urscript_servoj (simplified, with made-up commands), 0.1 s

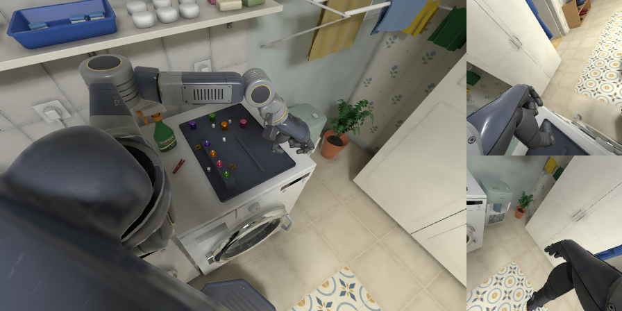R joints 96 50 -58 132 62 -101 11, 344 -342 255, 0 0 -100, 100 0 0, 96, tips 15 -12 123, 21 106 124, 4 106 125, -13 107 122, -28 104 102. L joints 58 89 -95 101 97 -49 -14, 484 155 207, 0 0 -100, -59 81 0, 21, tips 17 -22 106, 17 -72 107, 6 -44 74, -10 -40 66, -21 -39 59. Torso joints 671. Base. Head 39 52. Camera 91 47 675, 48 39 -79, 63 -78 0
right: servoj([1.6675, 0.8656, -1.0090, 2.2953, 1.0805, -1.7640, 0.1892])
right: rq_move(0)
right: set_thumb([0.015, -0.012, 0.123])
right: set_index([0.021, 0.106, 0.124])
right: set_middle([0.004, 0.106, 0.125])
right: set_ring([-0.013, 0.107, 0.122])
right: set_little([-0.028, 0.104, 0.102])
left: servoj([1.0075, 1.5538, -1.6538, 1.7578, 1.6876, -0.8623, -0.2458])
left: rq_move(200)
left: set_thumb([0.017, -0.022, 0.106])
left: set_index([0.017, -0.072, 0.107])
left: set_middle([0.006, -0.044, 0.074])
left: set_ring([-0.010, -0.040, 0.066])
left: set_little([-0.021, -0.039, 0.059])
set_torso([0.671])
set_base([0.000, 0.000, 0.0000])
set_head([0.6809, 0.9060])

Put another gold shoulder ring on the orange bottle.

left: servoj([1.0145, 1.4780, -1.6328, 1.6476, 1.8124, -0.9543, -0.5819])
left: rq_move(199)
left: set_index([0.016, -0.072, 0.107])
left: set_ring([-0.010, -0.041, 0.065])
left: set_little([-0.022, -0.039, 0.060])
set_base([0.000, 0.000, 0.0001])
